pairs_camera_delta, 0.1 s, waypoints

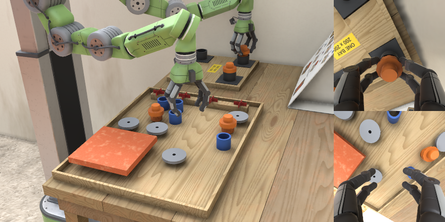R 64 -11 1244, 6 89 46, 94 -20 27, 61, tips 19 -38 147, 18 38 147, -18 38 147, -18 -38 147. L 352 -279 1883, 5 89 46, 84 -29 47, 42, tips 19 29 146, 18 -29 146, -18 -29 146, -18 29 146. Base. Camera 1515, -5 -89 -46

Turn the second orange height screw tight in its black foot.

R: position x=+0 y=+1 z=+0 rotation rx=-0.3 ry=-0.4 rz=+0.0 grip=+1 index index_x=+0 index_y=+1 index_z=+0 middle middle_x=+0 middle_y=+0 middle_z=+0 ring ring_x=+0 ring_y=+0 ring_z=+0 | L: position x=+0 y=+0 z=+0 rotation rx=-0.1 ry=+2.4 rz=+1.3 grip=-15 thumb thumb_x=+0 thumb_y=-5 thumb_z=-1 index index_x=+0 index_y=+7 index_z=-1 middle middle_x=+0 middle_y=+6 middle_z=-1 ring ring_x=+0 ring_y=-8 ring_z=-1 | base forward=+0 left=+0 turn_left=+0.0
